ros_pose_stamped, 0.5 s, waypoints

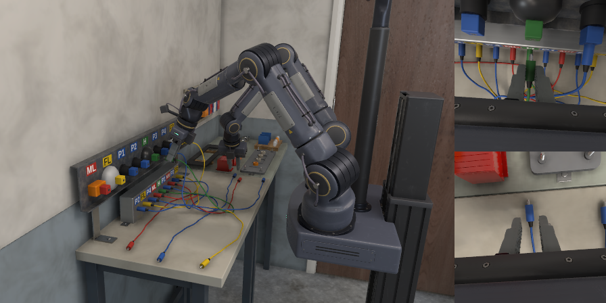R 446 -319 55, 0 -41 -91, -100 -1 0, 24. L 592 3 174, 41 0 -91, 0 -100 0, 12. Base. Camera 81 1189 571, 24 -93 -28, -96 -26 3
right_pose: {position: {x: 0.4459, y: -0.3192, z: 0.0551}, orientation: {x: 0.694, y: -0.689, z: 0.146, w: 0.148}}
right_gripper: {position: 0.0236}
left_pose: {position: {x: 0.5924, y: 0.0031, z: 0.1743}, orientation: {x: -0.978, y: -0.001, z: -0.209, w: 0.001}}
left_gripper: {position: 0.0123}
base: {forward: 0.0000, left: 0.0000, turn_left: 0.000}

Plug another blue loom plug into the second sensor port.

right_pose: {position: {x: 0.4465, y: -0.3318, z: 0.0185}, orientation: {x: 0.700, y: -0.683, z: 0.147, w: 0.147}}
left_pose: {position: {x: 0.6213, y: 0.0031, z: 0.1730}, orientation: {x: -0.978, y: -0.001, z: -0.208, w: 0.002}}
left_gripper: {position: 0.0000}
